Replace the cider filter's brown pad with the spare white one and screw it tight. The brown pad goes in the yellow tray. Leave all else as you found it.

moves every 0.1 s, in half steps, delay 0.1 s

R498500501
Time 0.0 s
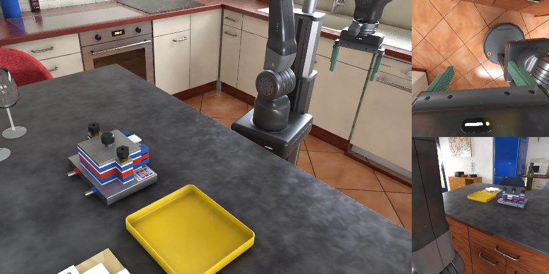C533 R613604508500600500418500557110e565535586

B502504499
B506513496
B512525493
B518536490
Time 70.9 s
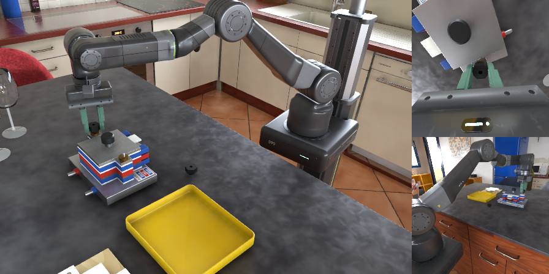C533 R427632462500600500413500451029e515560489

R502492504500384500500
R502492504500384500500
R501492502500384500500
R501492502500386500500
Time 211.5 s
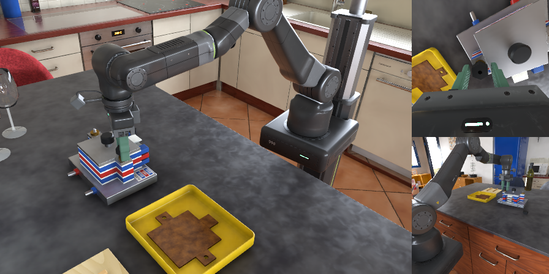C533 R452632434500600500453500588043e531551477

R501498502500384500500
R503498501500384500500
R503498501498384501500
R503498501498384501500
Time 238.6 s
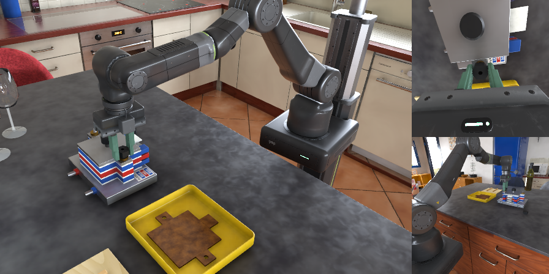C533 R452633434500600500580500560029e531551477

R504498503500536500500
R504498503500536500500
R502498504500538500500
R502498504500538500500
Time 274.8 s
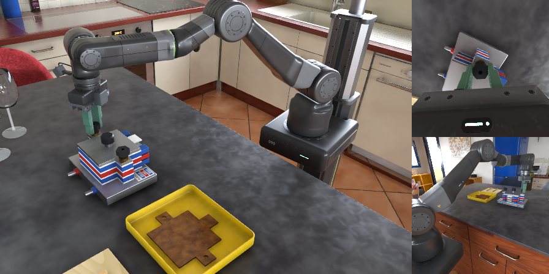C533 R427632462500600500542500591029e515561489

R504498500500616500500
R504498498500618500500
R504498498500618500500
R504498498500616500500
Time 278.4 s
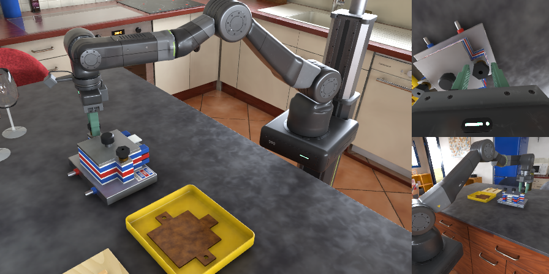C533 R427632462500600500450501586043e515561489

R504498500501384502500
R504498500500384500500
R503498501500384500500
R503498501500382500500
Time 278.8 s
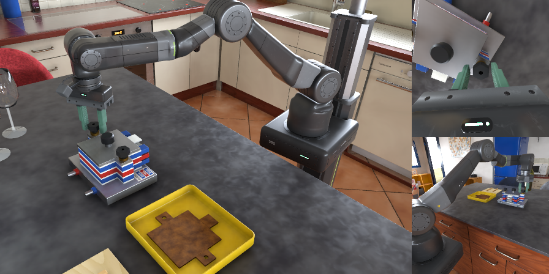C533 R427632462500600500401500517043e515561489

R503498501501382502500
R503498501501384502500
R503496501500384500500
R504496500500394500460
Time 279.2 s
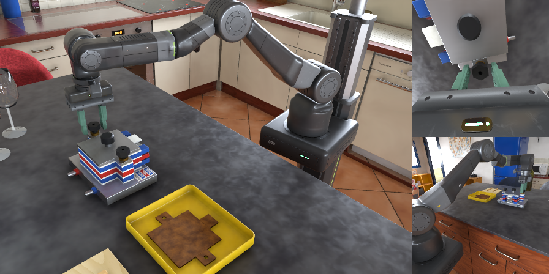C533 R427633462500600500424500435043e515561489

R503498501500438500460
R502498499500480500460
hold
R504498500500500500471
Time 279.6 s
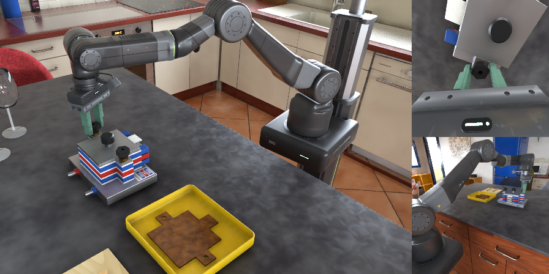C533 R427632462500600500464500407029e515561489

hold
R504498500498510501500
R504498500498552501500
R504498500500596500500
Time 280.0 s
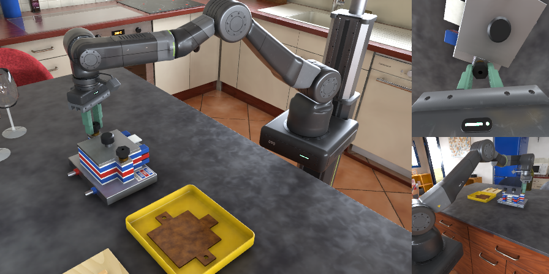C533 R427632462500600500457500410029e515561489

R504498500500614500500
R504498498500616500500
R504498498500616500500
R504498498500618500500
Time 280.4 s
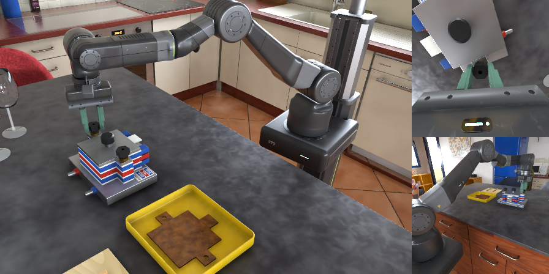C533 R427632462500600500404500471029e515561489

R504498498500618500500
R504498498500616500500
R504498498500616500500
R504498498500616500500
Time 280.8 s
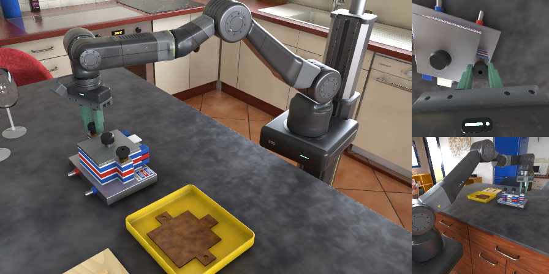C533 R427632462500600500417500555029e515561489

R504498498500616500500
R504498498500616500500
R504498498500616500500
R504498498500616500500
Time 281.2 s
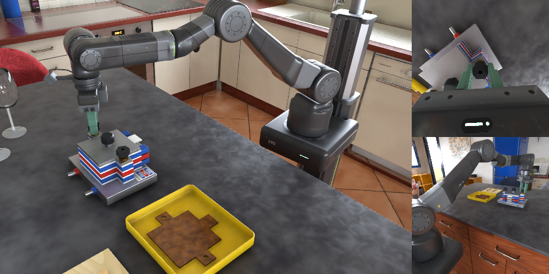C533 R427632462500600500489500599029e515561489

R502498499500616500500
R503498501500618500500
R504498500500618500500
R504498498500616500500
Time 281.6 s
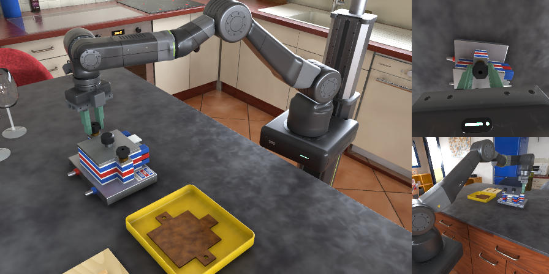C533 R427632462500600500569500572029e515561489

R504500498500616500500
R504500500500616500500
R504500500500616500500
R504500500500616500500
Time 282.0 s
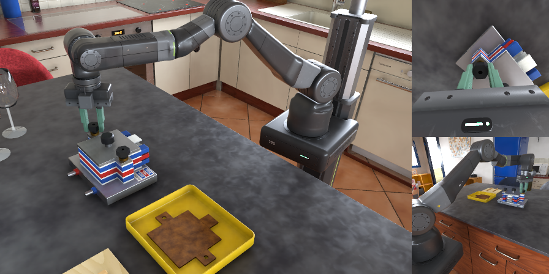C533 R427633462500600500600500494029e515561489

R504500500500616500500
R504500500500606500500
R504498500500564500500
R504498500500522500500
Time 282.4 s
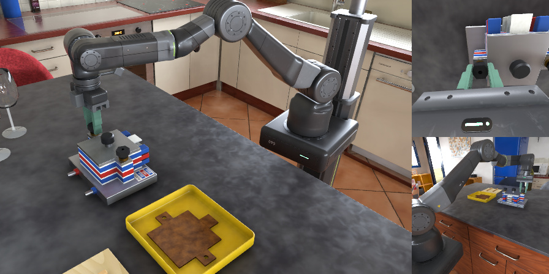C533 R427633462500600500566500425029e515561489

hold
hold
hold
hold
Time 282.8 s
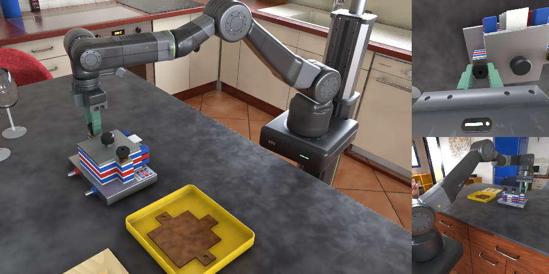C533 R427633462500600500563500422029e515561489

R504498500500500500514
hold
hold
hold
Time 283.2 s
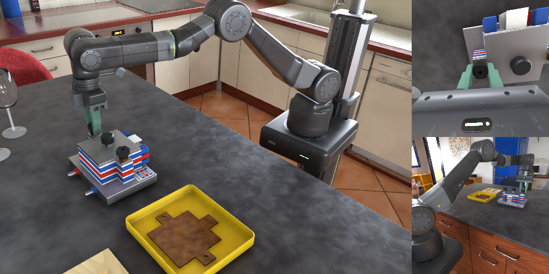C533 R427633462500600500562500422031e515561489

R503498501500498500500
R503498501500468500500
R503498501500422500500
R503498501500394500500
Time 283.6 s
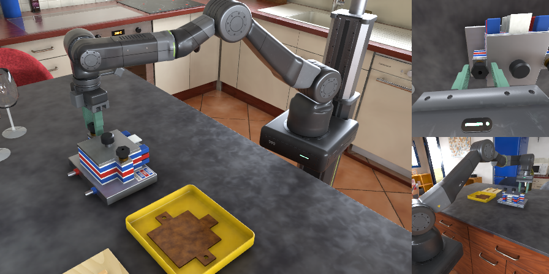C533 R427633462500600500575500434043e515561489

R503498501500386500500
R503498501500384500500
R503498501500384500500
R503498501500384500500
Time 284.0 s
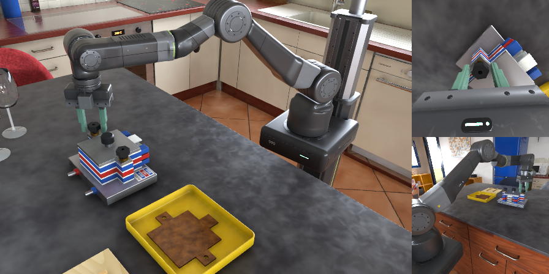C533 R427633462500600500599500513043e515561489

R503498501500382500500
R504498500498382501500
R504498500500384500500
R503496501500384500500
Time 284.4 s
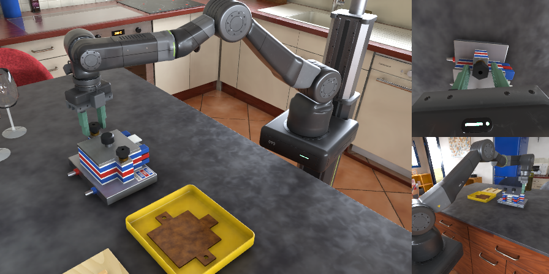C533 R427633462500600500553500585043e515561489

R502498499500384500500
R503498501500384500500
R504498500500384500500
R504498500500384500500
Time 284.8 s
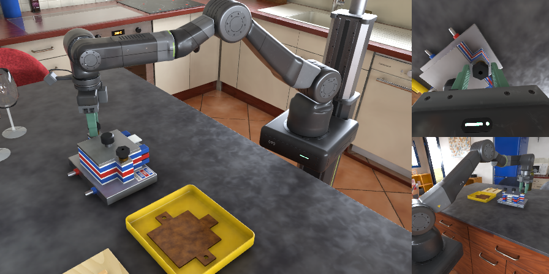C533 R427633462500600500469500595043e515561489

R503498501500384500500
R503498501501384502500
R503498501501384502500
R504498500500384500500
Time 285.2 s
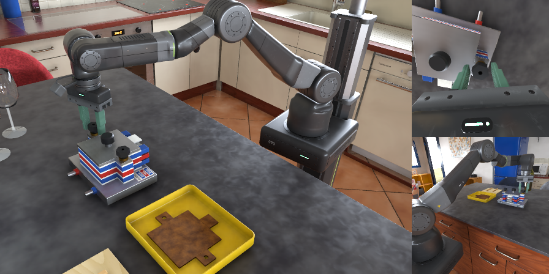C533 R427633462500600500407500538043e515561489

R503498501500384500500
R503498501500384500500
R503496501500384500500
R503498501500382500500
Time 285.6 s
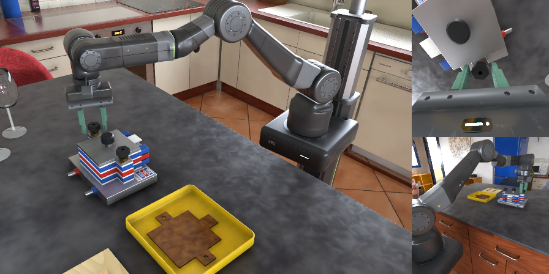C533 R427633462500600500411500454043e515561489

R503498501500384500460
R504498500500414500460
R504498500500460500460
hold
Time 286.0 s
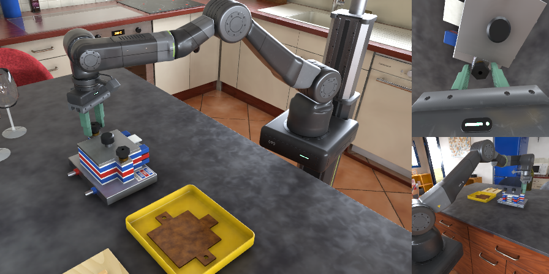C533 R427633462501600500463501407043e515561488

R503498501498500501463
hold
hold
R502498499500530500500
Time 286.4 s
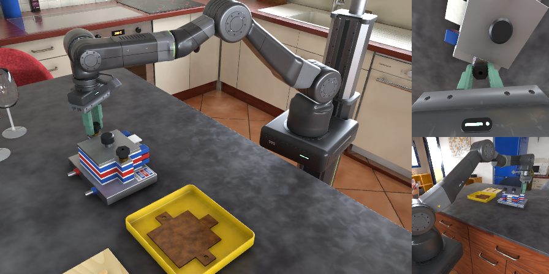C533 R427633462500600500464500407029e515561489

R502498499500578500500
R502498499500608500500
R503498501501616502500
R503498501501616502500
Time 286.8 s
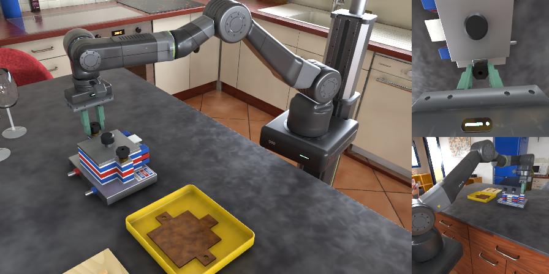C533 R427633462501600500418501442029e514561488

R503498501501616502500
R503498501500618500500
R503498501500618500500
R503498501500616500500
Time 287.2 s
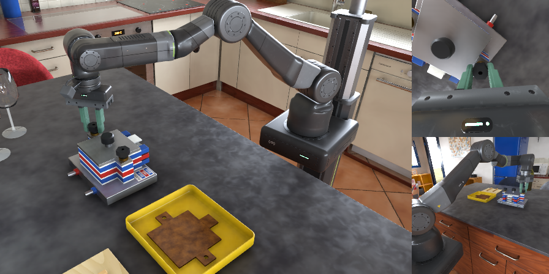C533 R427633462500600500403501526029e515561489

R504498500500616500500
R504498500500616500500
R504498500500616500500
R504498500500616500500
